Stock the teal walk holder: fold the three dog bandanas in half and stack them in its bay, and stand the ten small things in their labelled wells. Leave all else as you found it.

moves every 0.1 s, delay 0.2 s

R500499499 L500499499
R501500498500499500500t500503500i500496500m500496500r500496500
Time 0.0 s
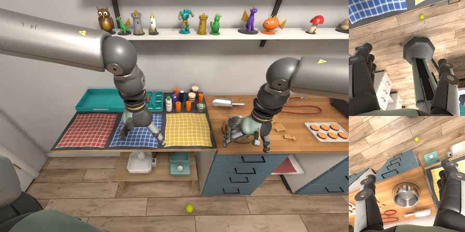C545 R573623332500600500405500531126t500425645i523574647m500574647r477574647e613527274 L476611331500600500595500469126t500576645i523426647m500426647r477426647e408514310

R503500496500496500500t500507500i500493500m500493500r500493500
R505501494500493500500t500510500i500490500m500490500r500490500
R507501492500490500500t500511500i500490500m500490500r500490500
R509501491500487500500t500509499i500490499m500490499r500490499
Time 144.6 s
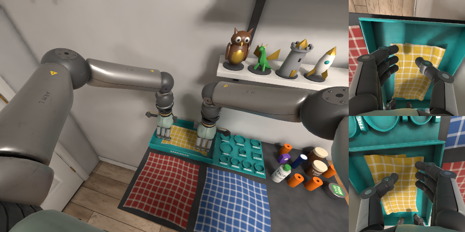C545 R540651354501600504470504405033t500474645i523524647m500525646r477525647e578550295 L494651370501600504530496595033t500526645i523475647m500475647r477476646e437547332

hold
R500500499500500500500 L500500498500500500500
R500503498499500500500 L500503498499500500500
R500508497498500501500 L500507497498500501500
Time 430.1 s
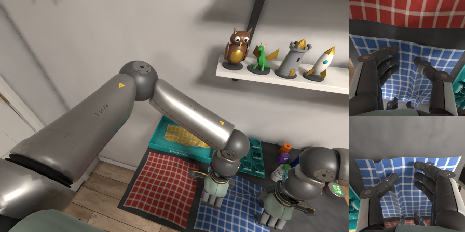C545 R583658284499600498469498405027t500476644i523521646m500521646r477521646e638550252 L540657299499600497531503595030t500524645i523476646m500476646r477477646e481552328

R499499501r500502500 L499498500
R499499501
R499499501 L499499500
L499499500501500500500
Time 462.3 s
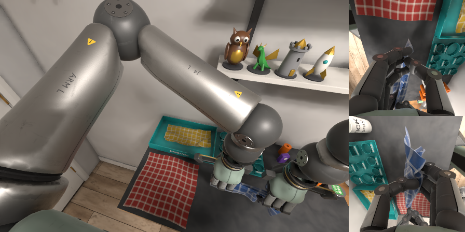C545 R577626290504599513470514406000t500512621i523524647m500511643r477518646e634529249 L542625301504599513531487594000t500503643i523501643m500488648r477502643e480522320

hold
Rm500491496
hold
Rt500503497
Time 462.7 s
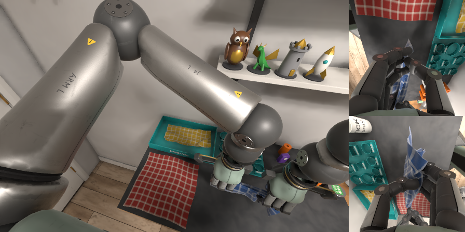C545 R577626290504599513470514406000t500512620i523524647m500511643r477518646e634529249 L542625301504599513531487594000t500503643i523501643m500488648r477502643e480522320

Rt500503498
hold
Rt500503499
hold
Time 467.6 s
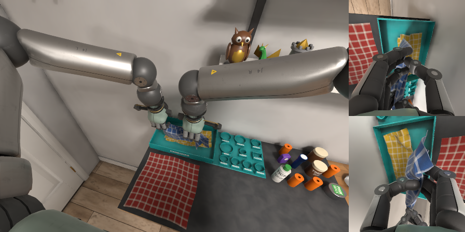C545 R525624351512593536472538412000t500513619i523524647m500511641r477518646e574526291 L492623361511593536529462588000t500503643i523501643m500488648r477502643e418527322

Rm500491496
R500501499500499500500t500503500 L500500497500499499500
R500503499499498499500m500491496 L500501495499498499500
R500505500499496499500t500502501 L499504493499496499500
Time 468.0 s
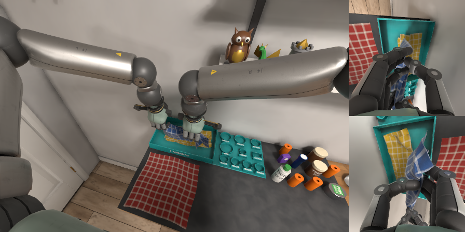C545 R525624351512593536472538412000t500513619i523524647m500511641r477518646e574526291 L492623361511593536529462588000t500503643i523501643m500488648r477502643e417527322

R500506500499495499500t500502500m500491496 L498506492499495499500
R501507501498494499500t500502498 L498508493498494498500
R500508502498493498500t500502497 L498508494497493498500
R501509503498494498500 L499508496498494498500
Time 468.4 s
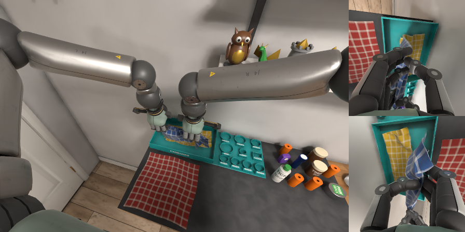C545 R525626351511593535477537410000t500513619i523524647m500511641r477518646e573527291 L491625359511593535523463590000t500503643i523501643m500488648r477502643e417529322

R502509503498496499500 L500508498499496499500
R502508504499498500500 L501508502
R502508505 L503508505
R503508506t500503499 L504508507
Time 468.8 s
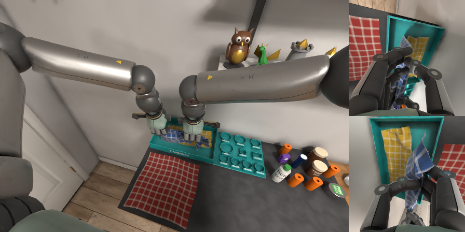C545 R525630353511594533486534407000t500513618i523524647m500511640r477518646e572529292 L490629358511594533514466593000t500503643i523501643m500488648r477502643e417531323

R504507506501501500500 L504507509
R504507506t500502500 L504506509500501500500
R503506506501502501500 L503506507501502500500
R503506505t500502501 L503506507
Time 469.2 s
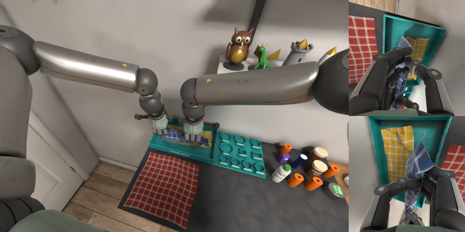C545 R526634356511594533486534407000t500513618i523524647m500511640r477518646e571532293 L491632361511594533514466593000t500503643i523501643m500488648r477502643e419533324

R503506505501501501500 L504506507501502501500e509502504
R503507505501502501500t500502498 L504506508e509502504
R503506506t500502497 L503506508501501500500e507504503
R503505506501501500500 L503506507501502500500
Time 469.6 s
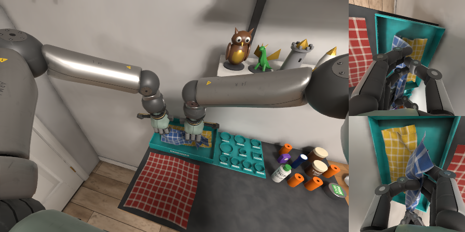C545 R527638359510594533483535408000t500513619i523524647m500511641r477518646e571535294 L493636366511594533517465592000t500503643i523501643m500488648r477502643e421535326

R502504504501501500500 L503504506
R502503503 L502502504501501500500
R502502501500501500500t500502498 L502501502e503508503
R501500500t500502499 L502500501e500507502
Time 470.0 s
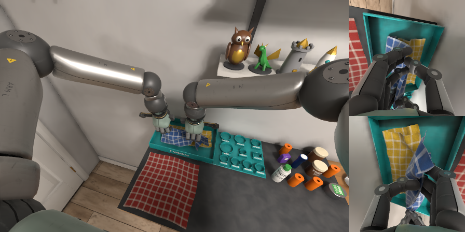C545 R528640362511593534481535408000t500513618i523524647m500511640r477518646e570538295 L494638369511593534519464592000t500503643i523501643m500488648r477502643e423536326

Le501506502
Rt500502500
hold
Rt500502501
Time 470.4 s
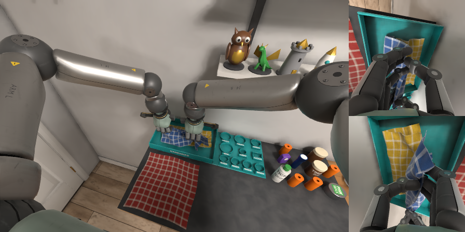C545 R528641363511593534480535409000t500513618i523524647m500511640r477518646e569539295 L494639371512593534519464591000t500503643i523501643m500488648r477502643e423538327

R501500500 L501500500
R502500501501500501500t500502498 L501500501500501501500
R502502503501501501500t500502497 L501502504
R502503504501501500500 L502503506501501500500
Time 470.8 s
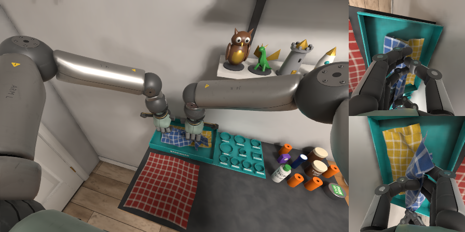C545 R528641363511593534480535409000t500513619i523524647m500511640r477518646e569539295 L494640371512593535519464591000t500503643i523501643m500488648r477502643e423539327

R502504505501501500500 L503504507502501500500
R502504507502502500500 L503504509502501500500
R503505507t500503498m500492496 L503504509501502501500
R503505507501501501500t500503499 L503505509501502501500
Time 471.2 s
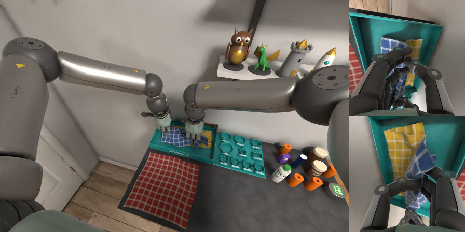C545 R529643366511593535479537409000t500513618i523524647m500510640r477518646e569541295 L495641374511593535521463591000t500503643i523501643m500488648r477502643e424540328

R502505507501501501500 L503505508
R502505507502502500500t500502500 L503505509501501500500
R502505507502502500500t500502501e497514502 L503505509502502500500
R503505507e499516502 L503506508
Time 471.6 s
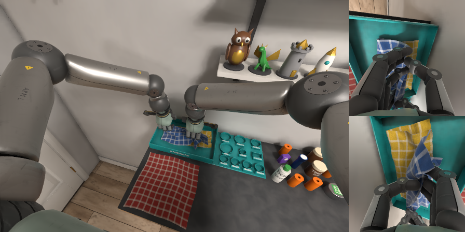C545 R530645369511593536477538410000t500513618i523524647m500511640r477518646e568544296 L496644378511593536523462590000t500503643i523501643m500488648r477502643e427542329

R504506507502501501500e500515502 L503506508502501500500
R503505507502501501500t500502498e500513501 L503505508
R503506506502501500500t500502497e498513501 L503506508502501501500
R502505506502501500500e497513501 L503506508
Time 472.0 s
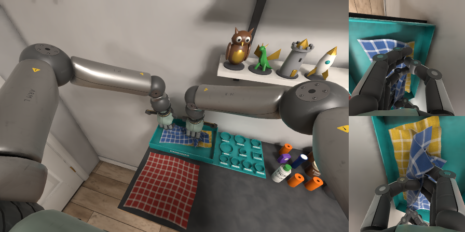C545 R531648373512592538474540412000t500513619i523524647m500511640r477518646e567548297 L497647383512592538525460588000t500503643i523501643m500488648r477502643e429544330

R501506505501501500500 L503506507501501500500
R502505505501501500500t500502498 L503505506501502500500
R502503503501501500500t500502499m500492496 L502503505e501509501
R501502501 L501502502501500500500e500510501
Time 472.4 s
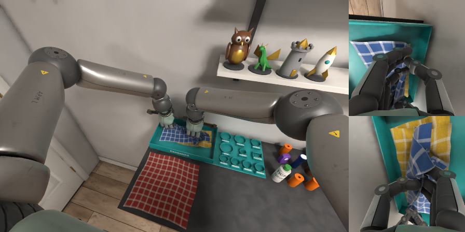C545 R531651376512591540473541413000t500513618i523524647m500511640r477518646e566553297 L498650386512591539527459587000t500503643i523501643m500488648r477502643e431546331

R501500500t500502500 L500501500501500500500e500508501
R501499499501500500500
Rt500502501 L501499499
hold
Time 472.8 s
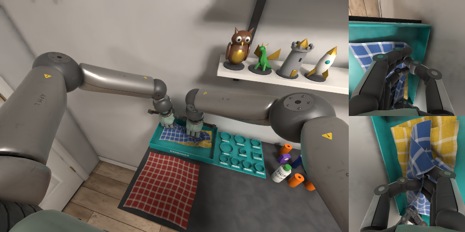C545 R532653378513591540472542414000t500513618i523524647m500511639r477518646e565554297 L498651389512591540528458586000t500503643i523501643m500488648r477502643e431549331

hold
Rt500502498
hold
Rt500499503i500494500m500496501r500495500
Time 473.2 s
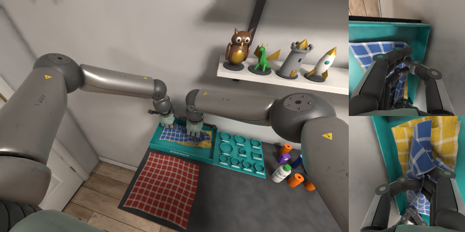C545 R532653378513590541472543414000t500514618i523524647m500511639r477518646e566555297 L498652389513591540528458586000t500503643i523501643m500488648r477502643e431549331

Rt500474525i500493500m500505508r500499500
Rt500448528i500497500m500512509r500503500
Rt500445524i500504499m500516506r500508500
Rt500458509i500509499m500514501r500511500
Rt500485501i500511500m500510499r500512500
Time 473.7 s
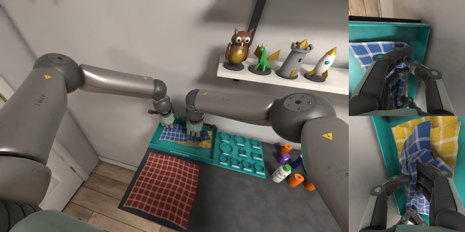C545 R532653378513590541472543414013t500488641i523519647m500519648r477518646e566555297 L498652389513591540528458586000t500503643i523501643m500488648r477502643e431549331

Rt500500498m500505498
Rt500506498
Rt500505499
hold
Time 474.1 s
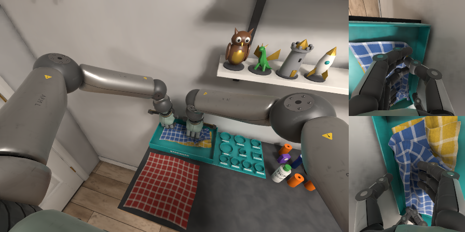C545 R532653378513590541472543414050t500463645i523530647m500531647r477530646e566555297 L498652389513591540528458586000t500503643i523501643m500488648r477502643e431549331

Ri500501500
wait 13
Lt500490495m500514495r500499500
Lt500500498i500492502m500505497r500491502
Lt500516501i500480503m500493498r500480503
Lt500524502i500474503m500486499r500479503
Lt500524503m500485500r500479502
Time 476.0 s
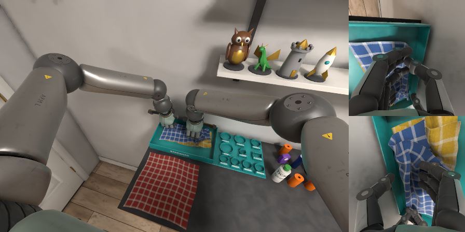C545 R532653378513590541472543414047t500466645i523531647m500531647r477531646e566555297 L498652389513591540528458586000t500504643i523500644m500488648r477501643e431549331

Lt500515501m500490500
hold
hold
Lt500501500
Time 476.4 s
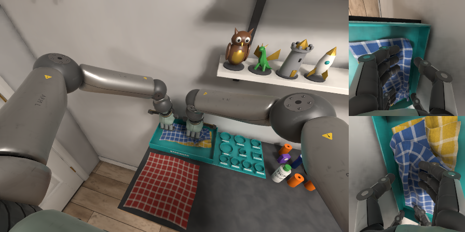C545 R532653378513590541472543414047t500466645i523531647m500531647r477531646e566555297 L498652389513591540528458586033t500525645i523476647m500475647r477477647e431549331

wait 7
R500496497t500498500i500503500m500503500r500503500 L500496497t500502500i500497500m500498500r500497500
R500492495501500500500t500497500i500504500m500504500r500504500 L500493496t500506500i500494500m500494500r500494500
R500487492503500499500 L499489495t500509500i500491500m500491500r500491500
R500485489503500499500 L499487494m500493500
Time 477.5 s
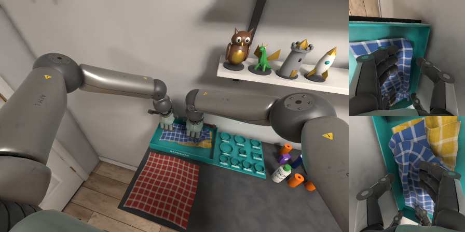C545 R532652378513590541472543414047t500466645i523531647m500532647r477532646e566554297 L498651388513591540528458586037t500528645i523474647m500473646r477474647e431549331

R501484487502500500500 L499486493
R502484486502500500500t500499500 L498487492499500500500
R503485484502500500500 L498488491
R503486483502500501500 L498489491499500500500
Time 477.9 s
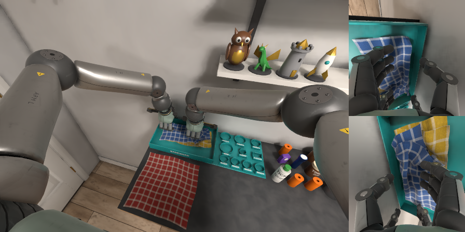C545 R531646374513589544473546416053t500464645i523535647m500535647r477535646e570549297 L498647387513591540528458586052t500536645i523466647m500466646r477466647e429546330

R505487481 L497490491
R506487481501500501500 L497490491499499500500
R507487480 L498490490
R509488479501500501500 L497491490499500501500
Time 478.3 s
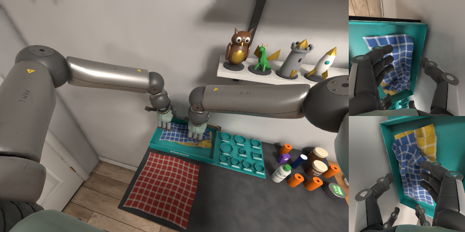C545 R533641367513588546472548417053t500464645i523535647m500535647r477535646e577544295 L496642383513591539528459587053t500537645i523465647m500465646r477465647e426544329

R510490479 L497492491
R510491478501501502500 L497493491499500500500
R511492476 L497494490499500500500
R512493476500500501500 L497495490499500501500
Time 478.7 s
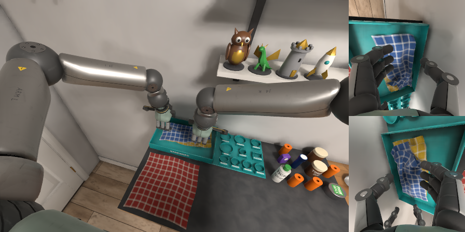C545 R536636359512587548472549418053t500464645i523535647m500535647r477535646e585539292 L495639380512592538528460587054t500537645i523465647m500465646r477465647e423542328

R512495477500500501500 L497496490499500501500
R511497480501500501500 L497497491499500500500
R508498484 L498498493499500500500
R506499488 L499499495e502497500
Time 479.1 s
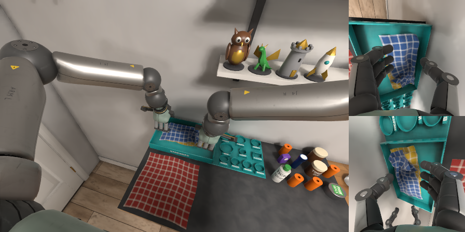C545 R541633349510587549470549418053t500464645i523535647m500535647r477535646e594537289 L493637376512592536528462588054t500537645i523465647m500465646r477465647e421541327

R503499494
L500499499
hold
hold
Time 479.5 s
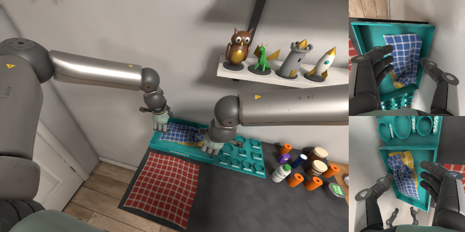C545 R543633345509586549470550419053t500464645i523535647m500535647r477535646e598536287 L493636374512593536528463588054t500537645i523465647m500465646r477465647e420540327

hold
R501499498
Rt500509501i500498500m500498500r500498500
Rt500513499
Rt500518495
Rt500518494
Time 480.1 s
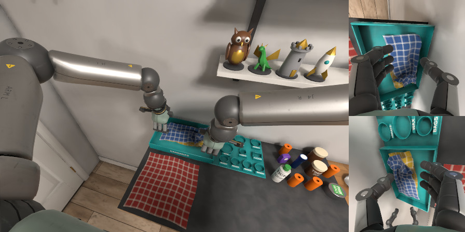C545 R543633345509587549470550418050t500467645i523534647m500534647r477534646e598536287 L492636374512593535528463588054t500537645i523465647m500465646r477465647e420540327

Rt500516494
Rt500513496
Rt500511496
Rt500511497
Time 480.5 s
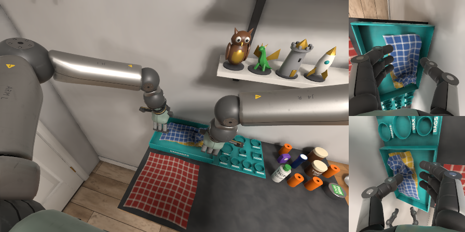C545 R543633345509587549470550418030t500486640i523533647m500533647r477533646e598536287 L492636374512593535528463588054t500537645i523465647m500465646r477465647e420540326

Rt500510497
Rt500510497
Rt500510496
Rt500510496
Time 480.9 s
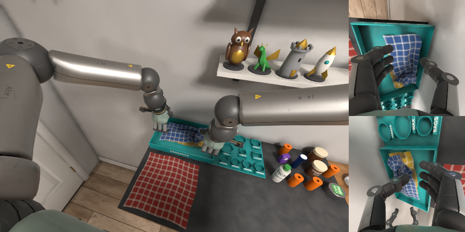C545 R543633345509587549470550418018t500497636i523533647m500533647r477533646e598536287 L492636374512593535528463588054t500537645i523465647m500465646r477465647e420540326

Rt500510496
R501500501500500501500t500509495
R501500505500500502500t500507496
R501499510499499503500e504501498
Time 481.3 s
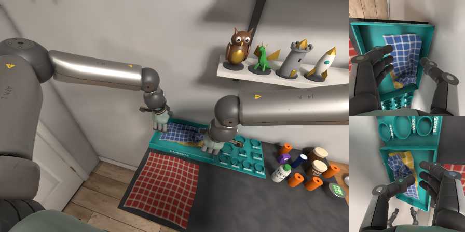C545 R543633345509587549470550418009t500507633i523533647m500533647r477533646e598536287 L492636374512593535528463588054t500537645i523465647m500465646r477465647e420540326

R501499515499499505500
R502500518498499506500t500502498
R502502520498499507500t500501497
R503503522498499507500t500500498
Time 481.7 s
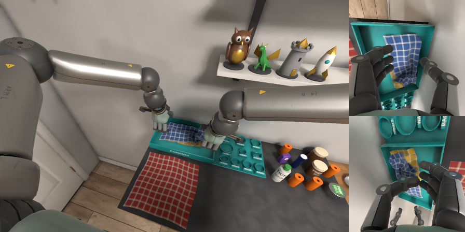C545 R544632349505587548468547418001t500514627i523533647m500533647r477533646e600536286 L492636374512593536528463588054t500537645i523465647m500465646r477465647e420539326

R503504521498499508500
R502504520498499508500t500500498
R503505519498499508500
R503506518498498508500t500501497
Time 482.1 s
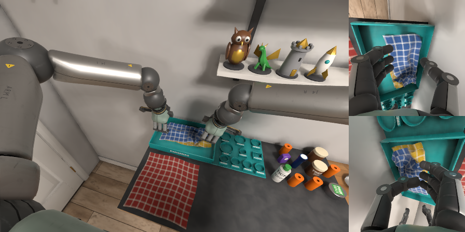C545 R544635360494589544464539415001t500514626i523533647m500533647r477533646e603541285 L492636374512593536528463588054t500537645i523465647m500465646r477465647e420539326

R504507517498498507500t500501497
R504508516498499507500t500500498
R499500500500499500500
Rt500500498
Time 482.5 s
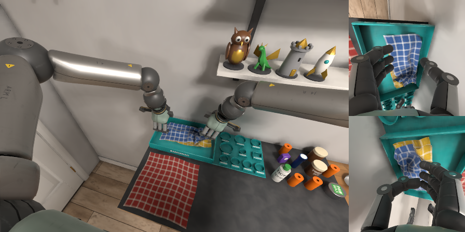C545 R545636366485590542463534414000t500515622i523533647m500533647r477533646e604545286 L492636374512593536528463588054t500537645i523465647m500465646r477465647e420539327

hold
Rt500500498
Rt500501498
R500500499t500501497
R500501497500501501500t500501498
R499502495501501503500
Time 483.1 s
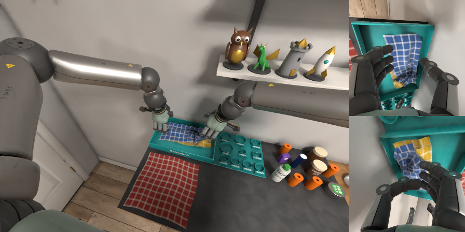C545 R544637366485590541464534413000t500515619i523533647m500533647r477533646e604545286 L492636375512593536528463588054t500537645i523465647m500465646r477465647e420540327

R499503492502501504500t500500501
R500504491502501505500
R500506492502501506500t500500501
R501507496502501507500t500500498
